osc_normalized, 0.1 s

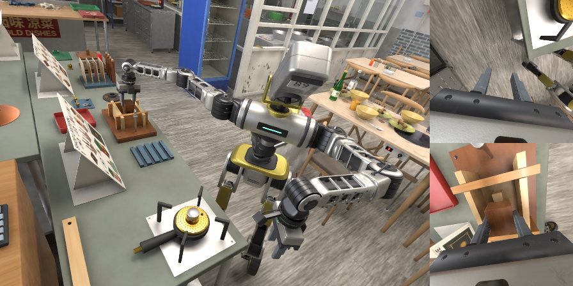R -51 -767 934, 5 -4 -100, -80 60 -7, 47. L 516 101 1019, 0 0 -100, -94 -34 0, 42. Base. Camera 959 -19 1603, -80 -18 -58, -33 93 16

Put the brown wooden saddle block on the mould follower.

[-0.001, 0.001, -0.015, -0.010, -0.013, -0.001, 0.33, 0.000, 0.000, 0.000, 0.000, 0.000, 0.000, 0.23, 0.000, 0.000, 0.000]
